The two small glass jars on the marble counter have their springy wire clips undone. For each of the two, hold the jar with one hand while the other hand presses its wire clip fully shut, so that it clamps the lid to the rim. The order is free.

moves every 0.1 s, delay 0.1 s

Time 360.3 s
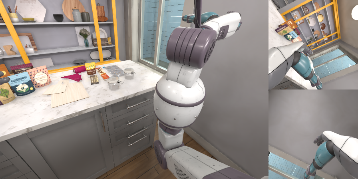C530 R566496373508483598600499492119t521486652i530630654m506630655e539622327 L401538327575484564565496424119t521513652i530370654m506370654e396638203

hold
Lt509495502i500496498m500499500
Lt546468501i502482492m500489498
Lt572431484i504471484m500472494
Lt564400459i506464476m500457485
Lt516392442i506470474m501455475
Lt481420452m501469478
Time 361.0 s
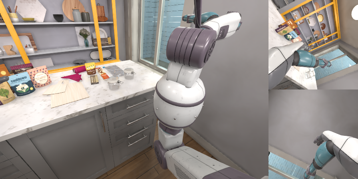C530 R566496373508483598600499492119t521486652i530630654m506630655e539622327 L401538327575484564565496424078t600434629i534339636m506334645e396638203

Lt476460476i502493493m500489490
Lt486487493i501497497m500502502
Lt495504508i502508507m500534522
Lt489514517i502522517m500601517
Lt479522521i502533522m501629467
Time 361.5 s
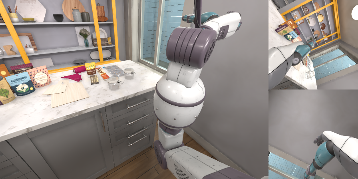C530 R566496373508483598600499492119t521486652i530630654m506630655e539622327 L401538327575484564565496424025t575378599i538332629m506333644e396638203

Lt471523515i502525515m501598433
Lt477512506i501516508m501539438
Lt488509502
Lt497503500m500501492
Lt500504502m500499493
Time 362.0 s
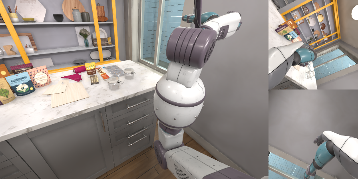C530 R566496373508483598600499492119t521486652i530630654m506630655e539622327 L401538327575484564565496424000t545401617i540363649m507451587e396638203

R494503505501499498500t500503501i500497501m500496500 L503500502500500501500t500502500
R484508512503498495500t500504501i500495501m500495500 L508501505499500503500
R474513520504497491500t500505501m500495500 L513502508498500504500
R467517526505496488500t500504501i500496500m500496500 L516503510498499506500
R464520529506494486500t500504501i500499500m500499500 L519503512497499507500
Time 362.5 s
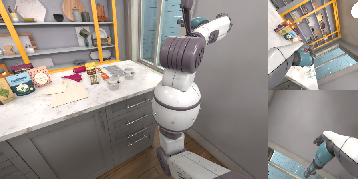C530 R560499377504479598599492494114t521490653i530625655m506626654e543628322 L404539328575488564565497424000t544404617i540364650m507450580e395637204

R461521530507493484500t500509502i500495501m500497500 L521504513497499507500
R461521530507492483500t500501500i500499500m500499500 L521504513497499507500
R462521529506491482500t500504501i500496501m500498500 L521504513497499508500
R465520528506491482500t500507501i500495501m500497500 L521503513497499508500
R467519526506491483500t500497499i500502499m500500501 L522503513497499507500
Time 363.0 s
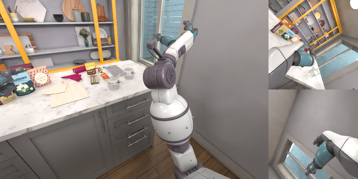C530 R537510394484470594592461503104t521497654i530620655m506623654e566639308 L415541336575502566566502425000t544404617i540364650m507450580e394635211

R469518524505490483500m500501500 L522504513497500507500
R471517523504490482500i500505499 L521504514497500508500
R473516522504490482500 L521504514497499508500
R474516522504489483500 L522504513497499507500
R475515521503489483500 L522504513497499507500
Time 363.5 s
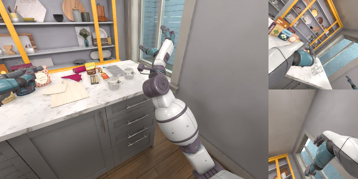C530 R521519406461471587575434512109t521493653i530623655m506623655e586636307 L426544343573515567566507426000t544404617i540364650m507450580e394632220

R477514519503489483500 L521504513497499508500
R478514518503489483500 L521504513497499508500
R479514517502489483500 L522504513497499508500
R480512517501489482500e532474512 L522504514497500507500
R481511516501489483500e530471514 L522505514497500507500
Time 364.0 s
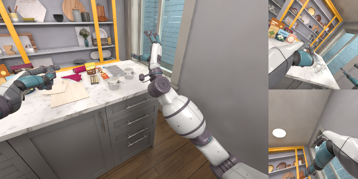C530 R508526415440481578552417519109t521493653i530623655m506623654e599628310 L436546349569527567566512426000t544404617i540364650m507450580e395629228

R481511515501488483500e529469515 L521505514497499508500
R482511515500488483500e527466516 L521504513497499508500
R483510514500488483500e525463517 L522504513497499508500
R484509513500488483500e524461518 L522504514497499507500
R485509513499488483500e522458520 L521505514497499507500
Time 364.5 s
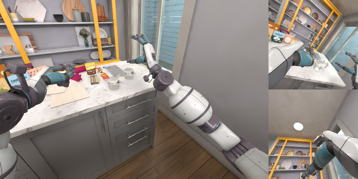C530 R497534423422503563516405526109t521493653i530623655m506623654e613609320 L449550357563541566565518426000t544404617i540364650m507450580e397625241

R485509513498488483500 L521505514497499508500
R485509512498488483500 L521505514497500508500
R486508511498489483500 L522505513497500508500
R487508510498489484500 L522505513497499507500
R488508510497488484500 L521506514497499507500e500483519
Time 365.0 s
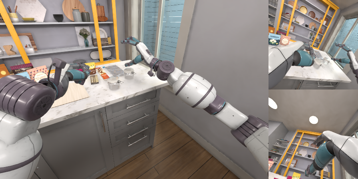C530 R489540428416527547486405529109t521493653i530623655m506623654e619592328 L459552363557551564563522426000t544404617i540364650m507450580e400620249

R488509510497488483500 L521505514497499507500e490475517
R488507510497488483500 L520506514497499508500e491475518
R488507509496489484500 L521506514497499508500e495477519
R489508508495489484500 L522506514497500508500e493474519
R490507508495489484500 L520506515497500507500e496474519
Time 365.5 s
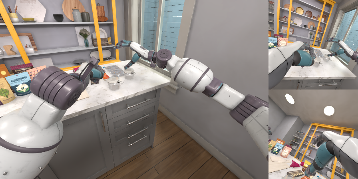C530 R482547433420553527454416527109t521493653i530623655m506623654e616575338 L469556371548562562562527426000t544404617i540364650m507450580e399610259

R489508508495489484500 L519507514497499507500e504481519
R489508507495489484500 L520507514497499507500e511486520
R490509507495489484500 L521507514497500507500
R491509506494489484500 L521508515497500508500
R490509505494489484500 L520508515497499508500
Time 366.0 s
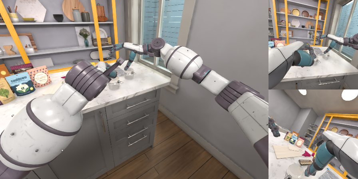C530 R477554436436577504425437521109t521493653i530623655m506623654e598563350 L481561379538572558558531425000t544404617i540364650m507450580e403599271

R491509505494490484500 L519508515497499507500
R492510504493490484500 L519509515497499507500e514487517
R493510504493490484500 L519511515497499508500
R492510503493489484500 L517512515498499508500
R493510502493490485500 L514513514498500507500
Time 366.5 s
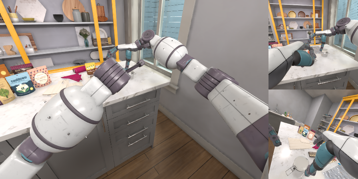C530 R474559437458589485410459513109t521493653i530623655m506623654e580554357 L489566386527579555555534424000t544404617i540364650m507450580e409594279

R494509501494491487500 L510513513498500506500
R496508501495493489500 L506511510498499505500
R497506501496494491500 L502510507498499504500
R498503500497496494500 L500507503e498497501
L499503501
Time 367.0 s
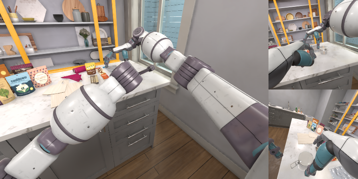C530 R473564437480593470402480501109t521493653i530623655m506623654e557544360 L494572392518583552552537423000t544404617i540364650m507450580e415592283

R500500500500500498500
R501500500
hold
R499505500 L499502502
R497512499 L498504504
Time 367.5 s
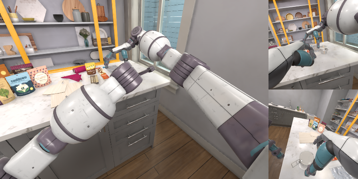C530 R473564437484594469401483500109t521493653i530623655m506623654e554543360 L493573392517584552552537423000t544404617i540364650m507450580e414591283

R496521497 L497506506
R495527495e512516498 L496508508
R494530493500501501500e515518499 L495510509
R495531491 L495510510
R495530491 L495509510
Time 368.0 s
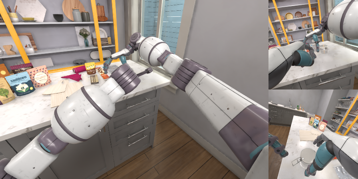C530 R470576434483594469401483501109t521493653i530623655m506623654e560551360 L492577396518584552552537423000t544404617i540364650m507450580e414592282

R495532491500501500500 L495510509
R495527492 L495508508
R497519493 L496506506
R498509496 L499503503
hold
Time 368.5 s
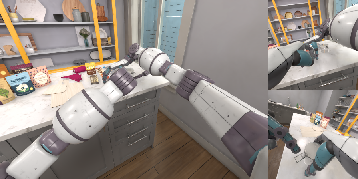C530 R468590430483594469401483502109t521493653i530623655m506623654e563559359 L489581400518584552552537423000t544404617i540364650m507450580e414594281

hold
R500500500
hold
Rt500504500i500497500m500496500 L499501500
Rt500505500i500496500m500495500 L499502500
Rt500505500i500496500m500495500 L499504500
Rt500504500i500496500m500495500 L499505501
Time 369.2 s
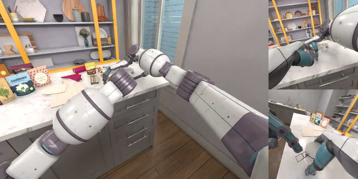C530 R468590430483594469402483502102t522497653i530619655m506619654e563559359 L489581400518584552552537423000t544404617i540364650m507450580e414595281

Rt500505500i500496500m500495500 L498506501
Rt500505500i500496500m500495500 L498506501
Rt500504500i500501500m500495500 L499506500e497500498
Rt500504500m500495500 L499506500
Rt500504500m500495500 L499505501
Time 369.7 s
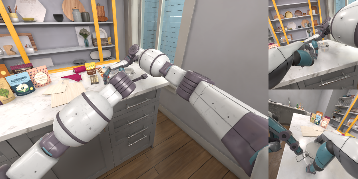C530 R468590430483594469402483502090t522504653i530616655m506612654e563559359 L488585400517584552552537423000t544404617i540364650m507450580e413595280

Rt500504500m500495500 L499506501
Rt500504500i500501500m500495500 L499504501
Rt500504500m500495500 L499503500
Rt500504500m500501500
Rt500504500i500501500m500501500 L500501500
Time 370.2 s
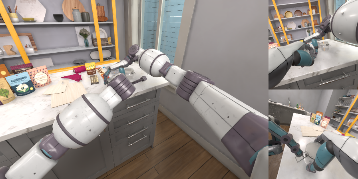C530 R468590430483594469402483502083t522509653i530618655m506606655e563559359 L488587401518584552552537423000t544404617i540364650m507450580e413597279

Rt500503500i500498500m500498500
Rt500510500i500493501m500495500
Rt501516499i500489501m500492499
Rt501517499 L500503500
Rt501518499i500492500m500492499 L500509501
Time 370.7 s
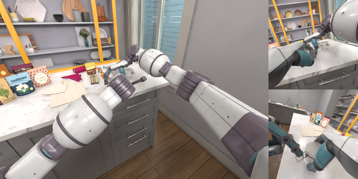C530 R468590430483594469402483502078t522511653i530614655m506606655e563559359 L488587401518584552552537423000t544404617i540364650m507450580e413597279

Rm500491499 L500514501
L500515500
Rt500518498 L500514500e498505496
L498513501
L496511503
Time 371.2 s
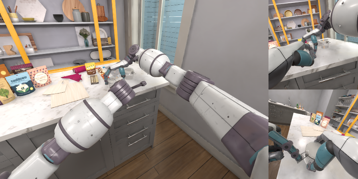C530 R468590430483594469401483502076t522512653i530610655m505605654e563559359 L488594401517584552552537423000t544404617i540364650m507450580e413600277

L495510504
L495508504
L495506503
L495504503
L496503503
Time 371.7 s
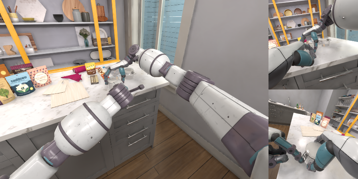C530 R468590430483594469401483502076t522512653i530610655m505605654e563559359 L485598403517584552552537423000t544404617i540364650m507450580e412601276

L497502502
L499501501
hold
hold
Rt500513499i500497500m501494499 L502498499
Rt500504500i500499500m500498500 L503496498
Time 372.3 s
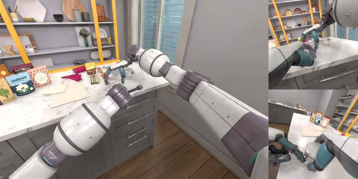C530 R468590430483594469401483502076t522512653i530610655m505605654e563559359 L484599404517584552552537423000t544404617i540364650m507450580e412602276

Rt500499500i500501500m500501500 L506494497
L508491496
R500500500i500501500m500501500 L511488496e503493506
R500498500t500499500i500501500m500501500 L513486497
R501490501t500497500i500504500m500504500 L515484500500501500500
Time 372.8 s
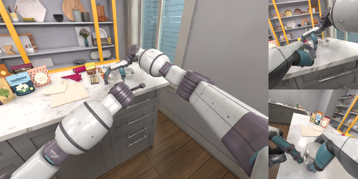C530 R468590430483594469401483502080t521509653i530612655m505607654e563559359 L489594402518583552552537423000t544404617i540364650m507450580e414600278

R503479503t500491500i500508500m500508500 L516483503
R506469508502500500500t500488500i500511500m500510500 L516482507500502499500
R510466514505501499500t500488500i500510500m500511500e500477503 L517483511500503499500e510485514
R516466521510503498500t500491500i500504500m500509500e508474502 L517484516500503499500e504471518
R522470526513505497500i500503500 L516485520500502499500e498459519
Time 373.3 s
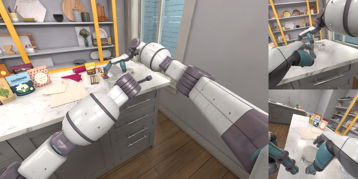C530 R470579434483595472401483502103t521498653i530624655m505617655e563553360 L496586404520583551550536422000t544404617i540364650m507450580e419595283

R525475530515506497500i500501500 L515485524500503498500e497453519
R526480532516505497500i500501500 L514486526500503498500e499452518
R526485534517505497500i500498500 L512487529500503498500e502451518
R527489534517505497500i500497500 L511489530500503498500e506453516
R525492531515505497500i500497500 L510490529500503498500e508459513
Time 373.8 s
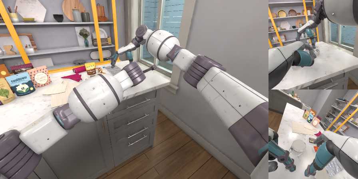C530 R483567450487599499401487507111t521493653i530626655m505623655e570543360 L504579417524583550547535419000t544404617i540364650m507450580e419572293

R522493527513505497500 L509491526500503498500e510465511
R517496522510504498500 L506494521e509471508
R512497516508502499500 L504495516500502499500e507474506
R507499509505501499500 L502498509500501499500e503484503
hold
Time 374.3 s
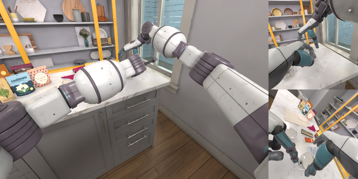C530 R494564464492598520401489512110t521493653i530623655m505623655e574541359 L509576429528583548545533417000t544404617i540364650m507450580e424554299

hold
L499499500
hold
R500501500
hold
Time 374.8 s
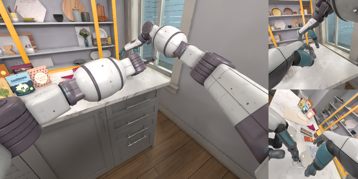C530 R494563465492597522401490512110t521493653i530623655m505623655e575540359 L509575430528583548545533417000t544404617i540364650m507450580e424552299

R500501500
R500501500
hold
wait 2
R499507501 L499501501e499495500
R498515503 L497503501e498493500
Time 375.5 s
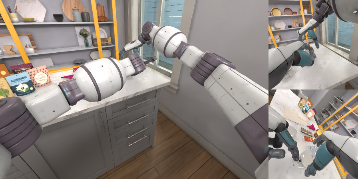C530 R494564465492597522401490512110t521493653i530623655m505623655e575541359 L509575430528583548545533417000t544404617i540364650m507450580e424552299

R498524505500501500500 L495505502e496492499
R497528506 L495508503e496492499
R497532506 L494508503
R497531507 L494507503
R497531507500501500500 L493506502
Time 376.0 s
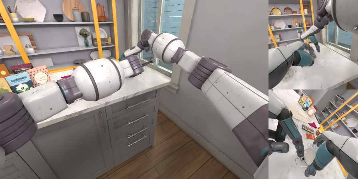C530 R493577468493597522401490513110t521493653i530623655m505623655e572547359 L506578431528583548545533417000t544404617i540364650m507450580e423549299

R496529506 L494506502
R498523505 L495505502
R499516503 L497504501
hold
R499502500
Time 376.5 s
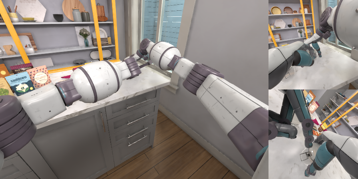C530 R492589470493597522402490514110t521493653i530623655m505623655e570552359 L504581432528583548545533417000t544404617i540364650m507450580e422551298

R500500500 L500500500
hold
hold
hold
R500499500
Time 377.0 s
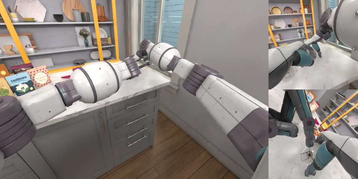C530 R492589470493597522402490514110t521493653i530623655m505623655e569552359 L504581432528583548545533417000t544404617i540364650m507450580e422551298

hold
hold
hold
Rt500502500i500499500m500498500 L500502501
Rt500505500i500496500m500495500 L501503502
Ri500496500 L502504503
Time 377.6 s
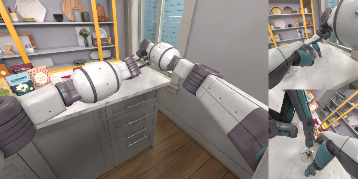C530 R492589470493597522402490514108t521494653i530622655m505622655e569552359 L504582433528583548545533417000t544404617i540364650m507450580e422551298

Rt500504500i500496500m500495500 L502504504
Rt500504500i500496500m500495500 L502505505
Rt500504500i500496500m500495500 L503506505
Rt500504500i500496500m500495500 L503506504
Rt500504500i500496500m500495500 L503506504
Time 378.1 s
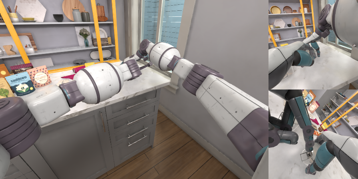C530 R492589470493597522402490514093t522501653i530615655m505614655e569552359 L505584435528583548545533417000t544404617i540364650m507450580e425553299

Rt500504500i500496500m500495500 L503505504
Rt500504500i500496500m500495500 L503504504
Rt500504500i500496500m500495500 L501503503e503498501
Rt500504500i500496500m500495500 L501502502
Rt500504500i500496500m500495500 L501501501
